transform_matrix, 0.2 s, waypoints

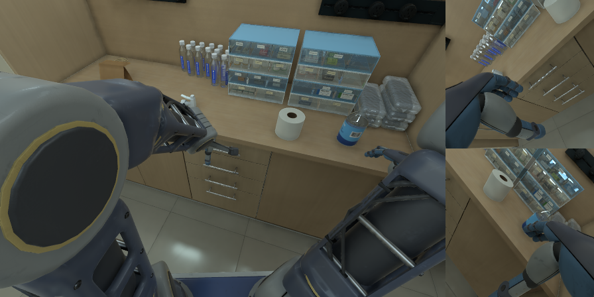R 506 -444 145, 11 15 -98, 99 -12 9, 81, tips 13 -23 96, 17 100 98, 3 101 98, -11 100 96. L 579 28 164, 5 2 -100, -99 12 -4, 62, tips 13 -3 105, 18 -77 105, 3 -78 105, -10 -78 102. Camera 142 -2 633, 69 -2 -72, -2 -100 0
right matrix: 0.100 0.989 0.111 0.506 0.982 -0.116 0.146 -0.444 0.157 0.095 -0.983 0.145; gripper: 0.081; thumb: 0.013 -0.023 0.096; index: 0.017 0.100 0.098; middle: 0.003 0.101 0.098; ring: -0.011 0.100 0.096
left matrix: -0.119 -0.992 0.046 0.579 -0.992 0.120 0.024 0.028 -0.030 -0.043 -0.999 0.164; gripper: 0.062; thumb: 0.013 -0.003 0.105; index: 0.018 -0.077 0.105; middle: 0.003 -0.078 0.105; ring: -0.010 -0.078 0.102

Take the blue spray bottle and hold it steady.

right matrix: 0.157 0.964 0.213 0.525 0.946 -0.209 0.250 -0.462 0.285 0.162 -0.945 0.148; thumb: 0.013 -0.023 0.097; index: 0.018 0.098 0.099; middle: 0.003 0.099 0.100; ring: -0.011 0.099 0.097
left matrix: -0.186 -0.978 0.091 0.624 -0.981 0.191 0.045 0.033 -0.061 -0.081 -0.995 0.168; gripper: 0.046; thumb: 0.014 -0.019 0.105; index: 0.018 -0.069 0.106; middle: 0.003 -0.073 0.105; ring: -0.010 -0.077 0.102
